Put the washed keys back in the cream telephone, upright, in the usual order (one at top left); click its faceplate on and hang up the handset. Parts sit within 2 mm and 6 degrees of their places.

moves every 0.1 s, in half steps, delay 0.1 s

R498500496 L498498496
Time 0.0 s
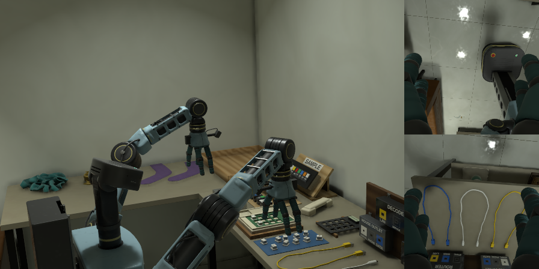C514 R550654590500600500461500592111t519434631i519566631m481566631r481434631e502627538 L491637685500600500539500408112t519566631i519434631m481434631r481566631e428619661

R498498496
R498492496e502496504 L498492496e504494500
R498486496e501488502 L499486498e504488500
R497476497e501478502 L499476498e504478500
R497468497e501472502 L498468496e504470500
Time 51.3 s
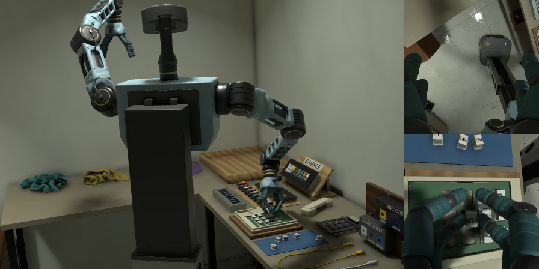C514 R559696718494581441406475475008t519488631i519512631m481514631r481486631e577604692 L407538784500600500598500479112t519566631i519434631m481434631r481566631e390519719

Rm500493498
R501500497r500507498
hold
Rm500493498
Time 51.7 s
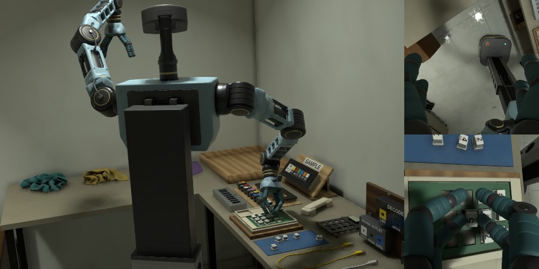C514 R559696718494581441406475475008t519488631i519512631m481514631r481486631e577604692 L407538784500600500598500479112t519566631i519434631m481434631r481566631e390519719

hold
hold
R499506498500498500500m500492497r500508497
R499512498
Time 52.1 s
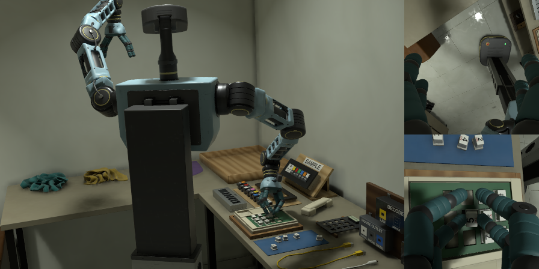C514 R559697718494581441406475475008t519488631i519512631m481514632r481486632e576604692 L407538784500600500598500479112t519566631i519434631m481434631r481566631e390519719

R500516500
R502514499
R500510500m500492497
Rm500491497
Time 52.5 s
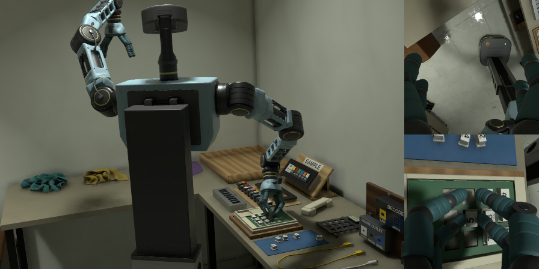C514 R559699718495581441407475474008t519488631i519512631m481513631r481486632e575605693 L407538784500600500598500479112t519566631i519434631m481434631r481566631e390519719

R500502500r500509497
R503500501t500494500i500506500m500497497r500502497
Rm500498497
Rm500499497r500500497
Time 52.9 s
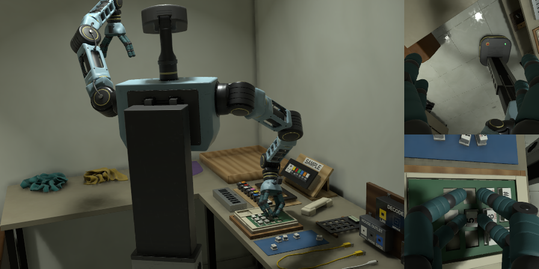C514 R560700718495581441407475474016t519484631i519516631m481514631r481486630e574606693 L407537784500600500598500479112t519566631i519434631m481434631r481566631e390519719

R500498500m500500498r500500498
Rm500500499
Rm500501500r500499500
Rr500498501
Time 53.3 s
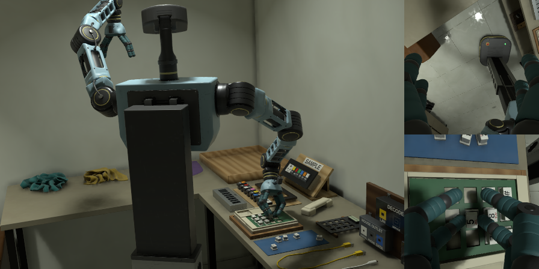C514 R560699719495581441407475474020t519482631i519518631m481515629r481485629e574605693 L407538784500600500598500479112t519566631i519434631m481434631r481566631e390519719

Rm500502501
Rm500503501r500497502
hold
Rm500502501
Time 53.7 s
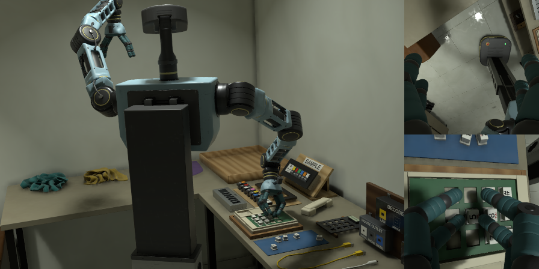C514 R560699719495581441407475474020t519482631i519518631m481517630r481482631e574605693 L407538784500600500598500479112t519566631i519434631m481434631r481566631e390519719

R500492496
R500478496
R499468477504498498500e532472482
R496466445507498497500e554460458
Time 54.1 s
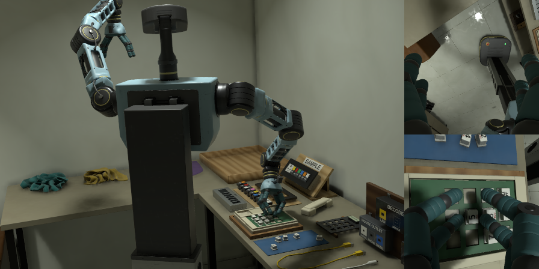C514 R560697718495581442407475474020t519482631i519518631m481518631r481482631e576604692 L407538784500600500598500479112t519566631i519434631m481434631r481566631e390519719

R493472407512500493500
R491482376516500491500
R489490357519500488500
R487496347521500487500
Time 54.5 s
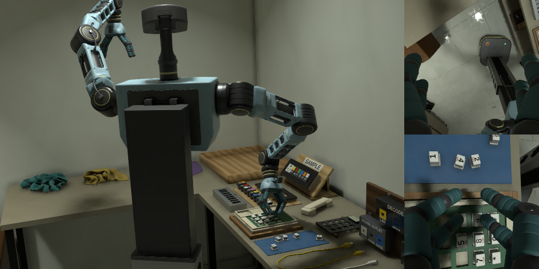C514 R559694704499585447406482472020t519482631i519518631m481518631r481482631e585598683 L407538784500600500598500479112t519566631i519434631m481434631r481566631e390519719

R486500345521500487500
R485502348521500487500
R485510357519500488500
R485522372515500489500
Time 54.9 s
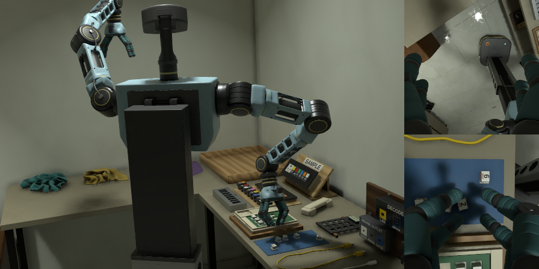C514 R557695677507591460405494470020t519482631i519518631m481518631r481482631e594591662 L407537784500600500598500479112t519566631i519434631m481434631r481566631e390519719

R489532403512500493500
R493538438507500495500
R497534467
hold
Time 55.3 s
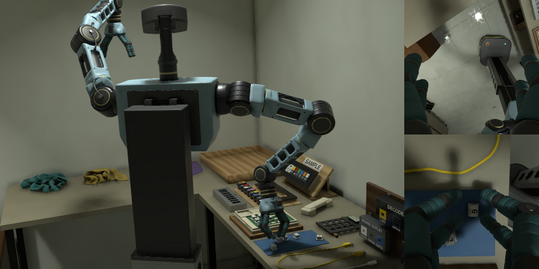C514 R556700665511593464405499469020t519482631i519518631m481518631r481482631e594593658 L407537784500600500598500479112t519566631i519434631m481434631r481566631e391519719

hold
hold
hold
R497512499502502499500
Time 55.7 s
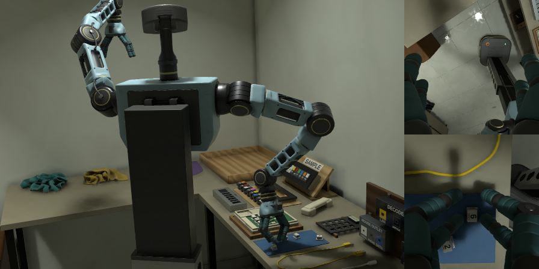C514 R556701664511593464405499470020t519482631i519518631m481518631r481482631e593593658 L407538784500600500598500479112t519566631i519434631m481434631r481566631e391519719

R496524502e493516520
R496534502
R496536502t500504500i500495500m500496500r500505500
R498526501
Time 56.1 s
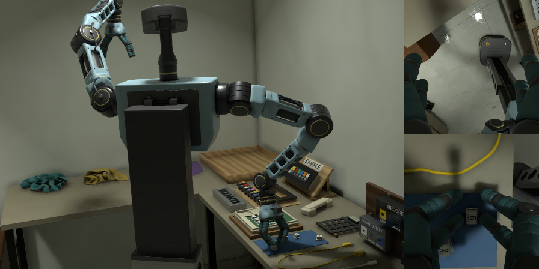C514 R555705664511593465405500470020t519482631i519518631m481518631r481482631e593595660 L407538784500600500598500479112t519566631i519434631m481434631r481566631e391519719

Rt500504500i500495500m500496500r500505500
R499504498t500501500i500498499m500499500r500502499
Rt500503499i500494498m500494498r500506498
Rt500506498i500490496m500489496r500511496
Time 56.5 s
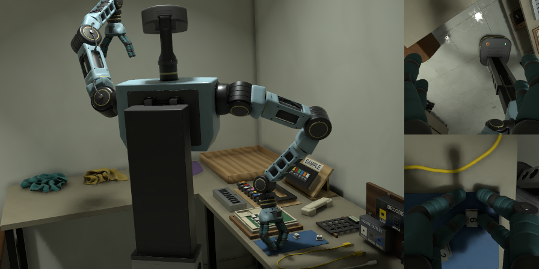C514 R555708665511593465404500470011t519486631i519513631m481515631r481486631e592597662 L407537784500600500598500479112t519566631i519434631m481434631r481566631e391519719

Rt500507497i500489495m500488495r500513495
Rr500512495
Rt500502499i500496498
Rt500499501i500501501m500493498r500507497
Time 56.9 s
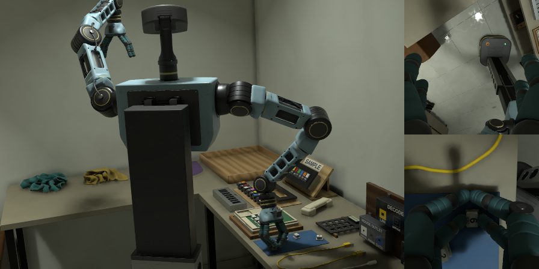C514 R555708665511593465405500470000t519491628i519505627m481514630r481487630e592597662 L407538784500600500598500479112t519566631i519434631m481434631r481566631e391519719

R499496498t500496502i500505503m500497499r500503499
R499482498i500505502
R498464501499504498500t500500499i500500499m500493497r500508497
R498440512498526496500t500504498i500494497m500488495r500512495
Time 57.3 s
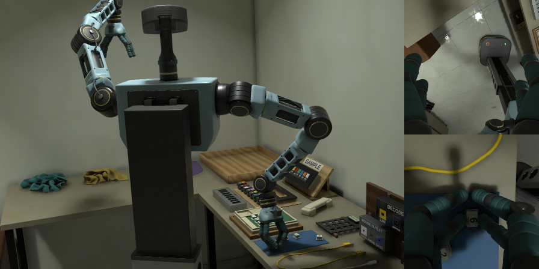C514 R555706665511593465404500471003t519488630i519508629m481514631r481487631e592596661 L407538784500600500598500479112t519566631i519434631m481434631r481566631e391519719

R497428523498552494500
R495434539497584493500
R494452553494606492500
R494470563491620493500t500496501i500505502m500497499r500503499
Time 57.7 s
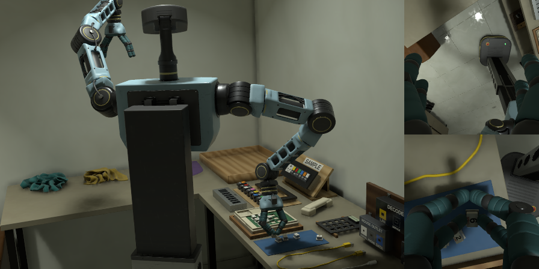C514 R554695670500592461400504508000t519491629i519504627m481514630r481487630e595590657 L407537784500600500598500479112t519566631i519434631m481434631r481566631e391519719

R497482569489624494500
R497490571488624497500t500497501i500505502
R500494572488624497500t500502500i500499500m500492498r500508497
R503498573488626498500t500505498i500493497m500488495r500512495
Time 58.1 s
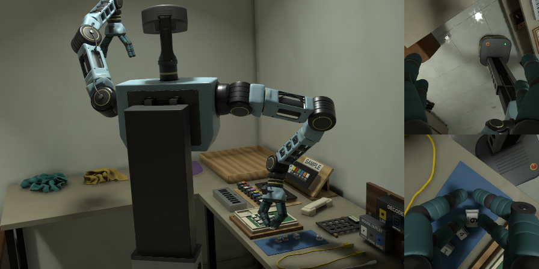C514 R554693681476590463429509570004t519488629i519509629m481514630r481487631e595588657 L407538784500600500598500479112t519566631i519434631m481434631r481566631e391519719

R505498574488626503500e502492499
R509498572489626505500t500503499
R512498573490624507500i500497499m500489496
R515500572491624508500t500496502i500505502m500498499r500503499
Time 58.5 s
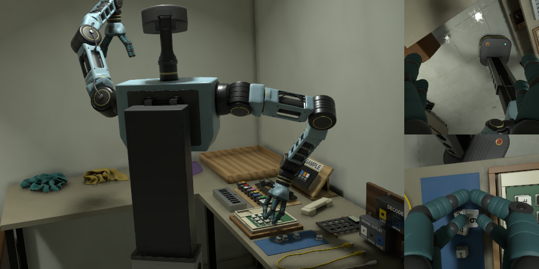C514 R554693692456587479483514597000t519491628i519505627m481513630r481487630e595587656 L407537784500600500598500479112t519566631i519434631m481434631r481566631e391519719

R516500569493624509500
R518502568496626510500
R519502564498624512500t500501499i500498499m500492497r500508497
R519506559499620513500t500505498i500493497m500488496r500512495
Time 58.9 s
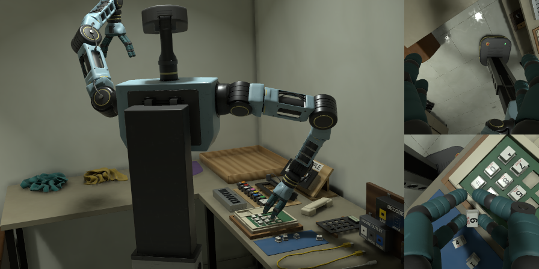C514 R557693707448584515556521580004t519488630i519509629m481515630r481487630e595586653 L407537784500600500598500479112t519566631i519434631m481434631r481566631e391519719

R518510553501610513500
R515516539502588510500
R509518527502562506500
R504514514503536501500t500496501i500506502m500497499r500503499
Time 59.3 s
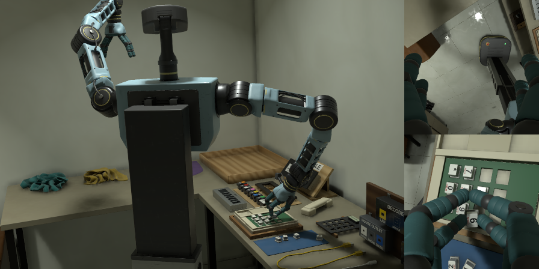C514 R560695715456581539586525544000t519491629i519504627m481514630r481487630e595587651 L407537784500600500598500479112t519566631i519434631m481434631r481566631e391519719

hold
Rt500497501i500505502
R498500496t500502500i500498499m500492497r500508497
R498500496500500500500t500505498i500493497m500488495r500512495
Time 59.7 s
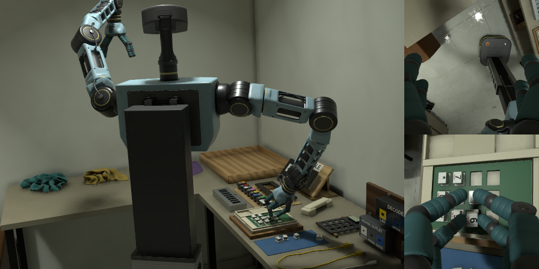C514 R560696716461581544591525534004t519488630i519509629m481514631r481487630e595588651 L407537784500600500598500479112t519566631i519434631m481434631r481566631e391519719

hold
Rt500503499
R497504499m500489496
R497512499496500502500t500496502i500505502m500497499r500503499
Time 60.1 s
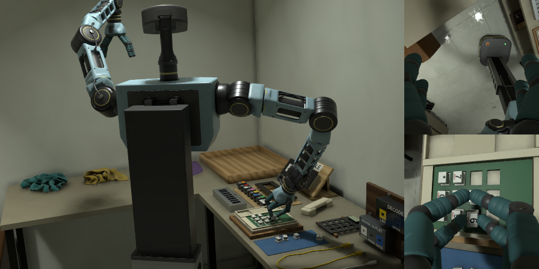C514 R560696716461581544591525534000t519491628i519505627m481514630r481487630e595588651 L407537784500600500598500479112t519566631i519434631m481434631r481566631e391519719

R497518497
R497518497m500497499
R499514498t500501499i500498499m500492497r500508497
R501506497t500505497i500493497m500488495r500512495
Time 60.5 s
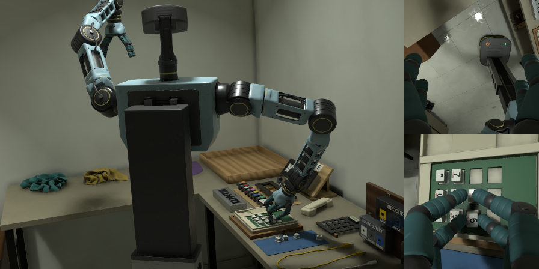C514 R560699716460581543590526534005t519488630i519509629m481514630r481487630e594590652 L407538784500600500598500479112t519566631i519434631m481434631r481566631e391519719

Rt500505498
R502500495m500489496
R503500497t500501500i500499499m500490496r500510496
R503500497t500496502i500505502m500496499r500504499
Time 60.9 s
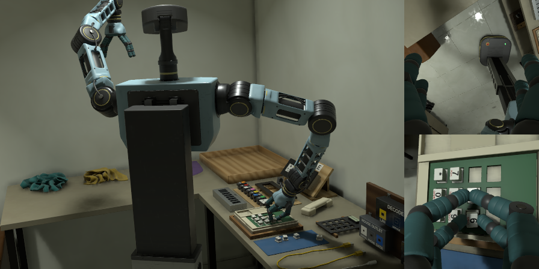C514 R560700716460581543590526534000t519491628i519505627m481514630r481487630e594590652 L407537784500600500598500479112t519566631i519434631m481434631r481566631e391519719

Rt500492502i500511503m500502500r500497500
Rt500491502i500513504m500505501r500494501
Rr500494501
Rm500505501
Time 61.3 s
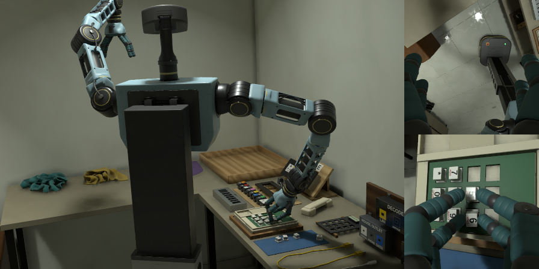C514 R561700715460581543590526534017t519483631i519516631m481516630r481483631e594590652 L407538784500600500598500479112t519566631i519434631m481434631r481566631e391519719

Rr500498500
Ri500501500m500505501
hold
hold
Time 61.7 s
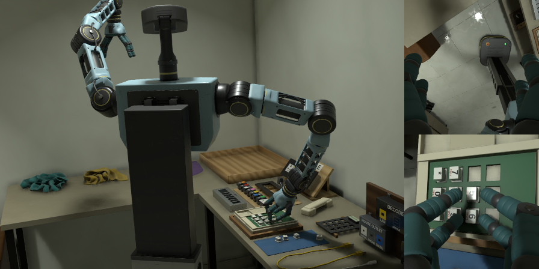C514 R561699715460581543590526534020t519482631i519518631m481517630r481481631e594590652 L407538784500600500598500479112t519566631i519434631m481434631r481566631e391519719

R501486497500496500500m500505502r500501500
R502472495499488498500
R507466491498462496500m500502501
R514472483499432494500m500499499
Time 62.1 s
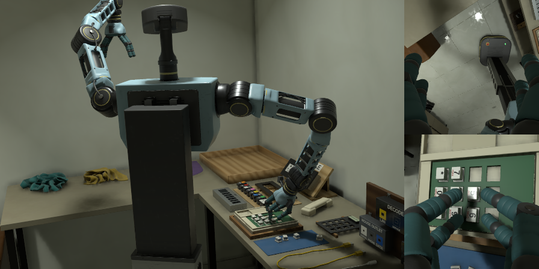C514 R561696715458582540588526540020t519482631i519518631m481521632r481482631e595588652 L408538784500600500598500479112t519566631i519434631m481434631r481566631e391519719

R520480476499406494500m500498499
R526486469501390491500m500498499
R527490467501382491500
R529494461503378492500
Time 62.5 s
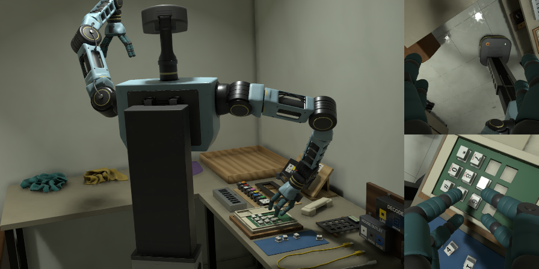C514 R564694711448583517561522576020t519482631i519518631m481519631r481482631e595588653 L407537784500600500598500479112t519566631i519434631m481434631r481566631e391519719

R531496461503378492500
R532498458506376493500
R532498458507376495500
R534498457507376495500
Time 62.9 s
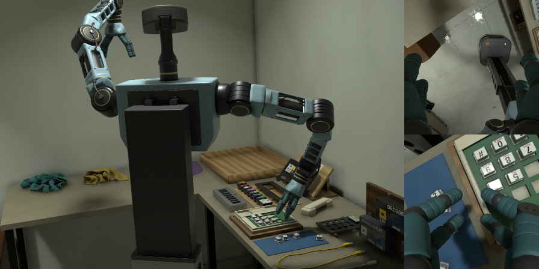C514 R570694703453586480491518598020t519482631i519518631m481519631r481482631e594591660 L407537784500600500598500479112t519566631i519434631m481434631r481566631e391519719

R536498456507376497500
R538500458508376499500e497498519
R543500458509376501500e499494513
R544500460510376502500e502490506
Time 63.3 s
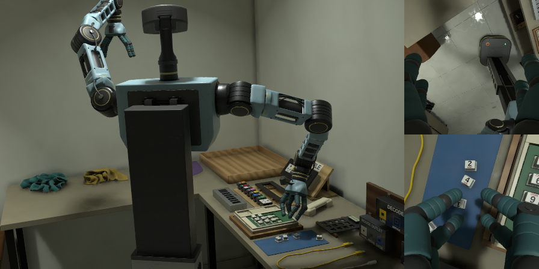C514 R577694696476588460431514571020t519482631i519518631m481519631r481482631e594591663 L407537784500600500598500479112t519566631i519434631m481434631r481566631e390519719

R546498459508376503500
R546498461507376506500
R547498463505378507500
R550500465505378507500
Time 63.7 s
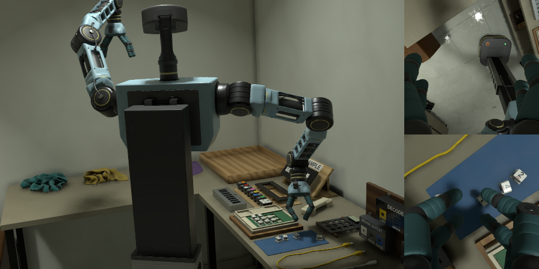C514 R585694689503590456401509511020t519482631i519518631m481519631r481482631e594589661 L407537784500600500598500479112t519566631i519434631m481434631r481566631e391519719

R549502468503378507500
R550504470501378508500
R549506473499378509500
R548510475499380509500
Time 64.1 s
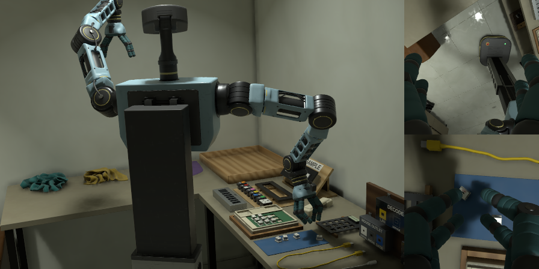C514 R594694685526591468416505446020t519482631i519518631m481519631r481482631e595586655 L407537784500600500598500479112t519566631i519434631m481434631r481566631e391519719

R545518479499386509500
R540524481497396508500
R529530486498418505500
R518532490497444503500
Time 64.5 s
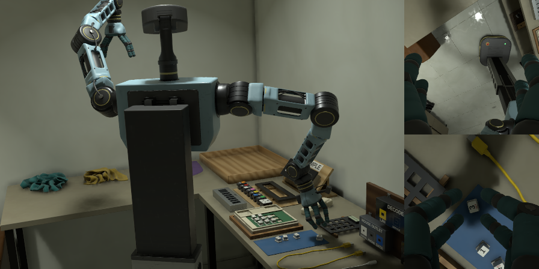C514 R601698682535593486461501408020t519482631i519518631m481519631r481482631e596583650 L407537784500600500598500479112t519566631i519434631m481434631r481566631e391519719

R508524494498468501500
R503514497500486500500
hold
hold
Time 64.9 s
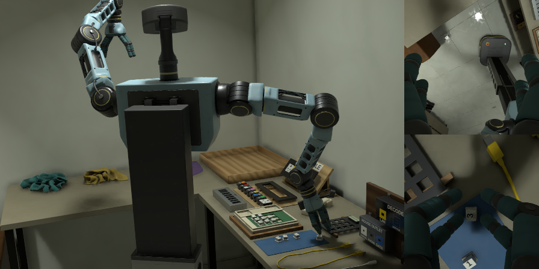C514 R603701682536593490475500403020t519482631i519518631m481519631r481482631e596585650 L408538784500600500598500479112t519566631i519434631m481434631r481566631e391519719

hold
hold
hold
hold
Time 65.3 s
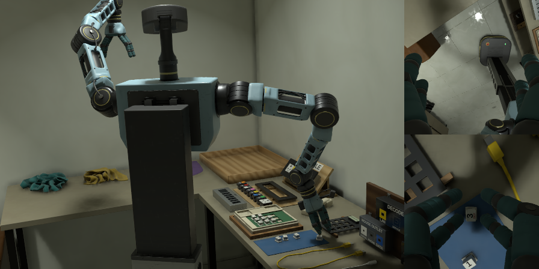C514 R603701682536593490475500403020t519482631i519518631m481519631r481482631e596585650 L407537784500600500598500479112t519566631i519434631m481434631r481566631e391519719

hold
R497498499
hold
hold
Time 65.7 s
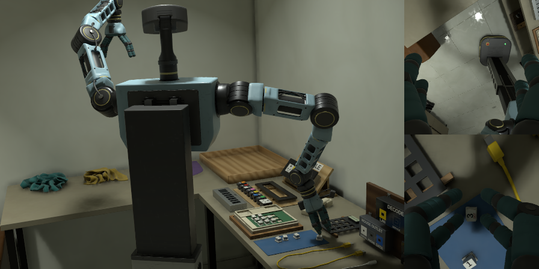C514 R603701682536593490474500403020t519482631i519518631m481519631r481482631e596585650 L407538784500600500598500479112t519566631i519434631m481434631r481566631e391519719

hold
R500512500
R500524500
R498534501
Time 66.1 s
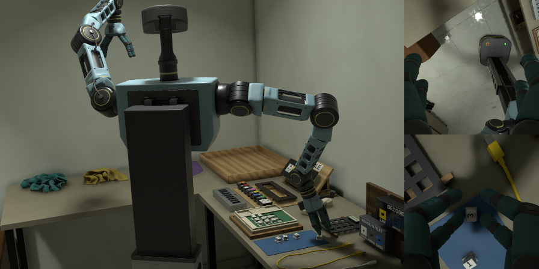C514 R603703682536593490474500403020t519482631i519518631m481519631r481482631e595586651 L407537784500600500598500479112t519566631i519434631m481434631r481566631e391519719

R497536499t500504500i500495500m500495500r500505500
R497526499
Rt500504500i500495500r500505500
Rt500501500i500498499r500502499
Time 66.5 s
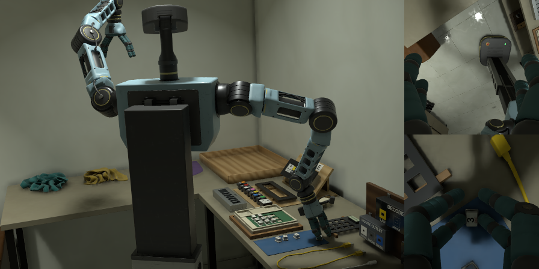C514 R603708682536593490474500403013t519485631i519515631m481516631r481485631e595589653 L408538784500600500598500479112t519566631i519434631m481434631r481566631e391519719

Rt500503499i500494498m500494498r500506498
Rt500506498i500490496m500489496r500511496
Rt500507497i500489495m500488495r500512495
Rm500488495r500512495
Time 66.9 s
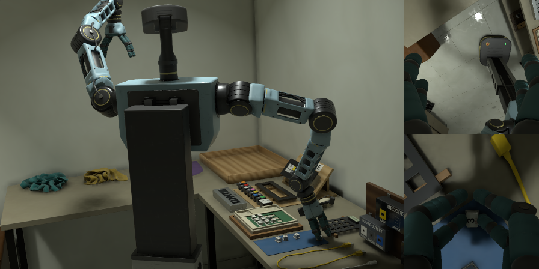C514 R603708682536593490474500403002t519489629i519508629m481514631r481487631e595589654 L407537784500600500598500479112t519566631i519434631m481434631r481566631e391519719

Rt500502499i500496498
Rt500499501i500501501m500493497r500507497
R499496498t500496502i500505503m500497499r500503499
R499482498i500505502
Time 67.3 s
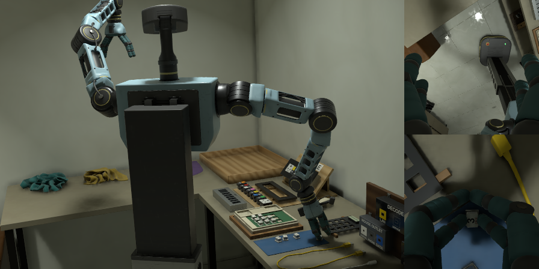C514 R603708682536593490474500403000t519490629i519506628m481514631r481487631e595589654 L407537784500600500598500479112t519566631i519434631m481434631r481566631e391519719

R496462500500502500500t500500499i500500499m500492497r500508497
R484436513496512500500t500504498i500494497m500488495r500512495
R465418530490528498500
R436428558481556497500e500502546
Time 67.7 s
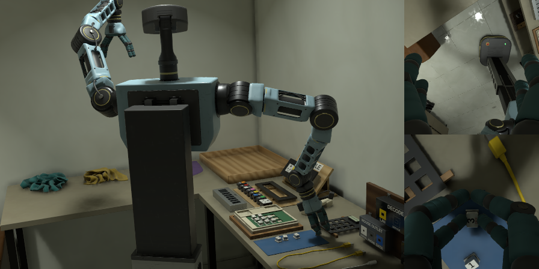C514 R601700684536592487469499405000t519491628i519505627m481514630r481487630e596585651 L408537784500600500598500479112t519566631i519434631m481434631r481566631e391519719

R410450584475580498500
R390474603470596500500t500496501i500506502m500497499r500503499
R382486611467602503500
R381496609466600508500t500497501i500505502
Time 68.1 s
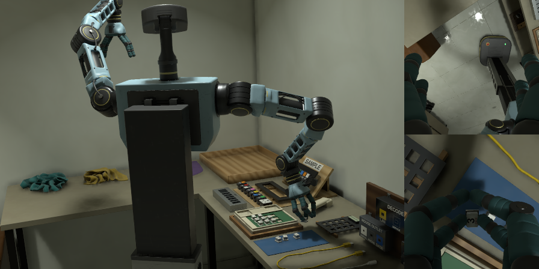C514 R586694698523588459429487431003t519489629i519508628m481515630r481487631e592593668 L407538784500600500598500479112t519566631i519434631m481434631r481566631e391519719

R390502599472590510500t500501500i500498500m500492497r500508497
R414512574478570509500t500505498i500493497m500488495r500512495
R441520549486548508500
R467518525t500503499
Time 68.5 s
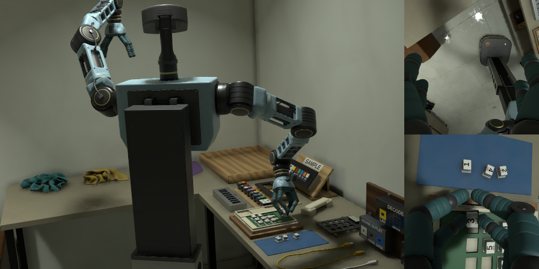C514 R571694710499582442409476467000t519491628i519506628m481514630r481487630e585601682 L407538784500600500598500479112t519566631i519434631m481434631r481566631e390519719

Ri500497499m500489496
R496504502500504500500t500496502i500505502m500497499r500503499
hold
Rt500498501i500503501m500495498r500505498
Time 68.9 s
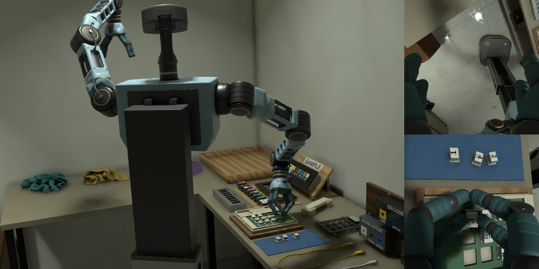C514 R568696713493580441407474475000t519490629i519506628m481514630r481487630e580604686 L407537784500600500598500479112t519566631i519434631m481434631r481566631e390519719

R499498498t500503499i500496499m500490497r500510496
R501502497502498499500t500505498i500493497m500488495r500512495
R500510496
R502514495504496498500t500502499m500489496
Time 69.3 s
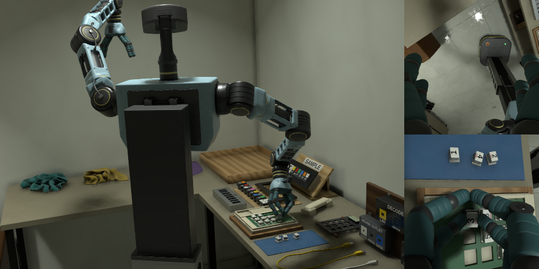C514 R568697713494581441407474475000t519491629i519505627m481514630r481487630e580604686 L407538784500600500598500479112t519566631i519434631m481434631r481566631e390519719

R500516496502498499500t500499501i500501501m500493498r500507498
R501512497t500496501i500506502m500497499r500503499
R500506500t500496501m500497499
R501502502t500500499i500500499m500492497r500508497
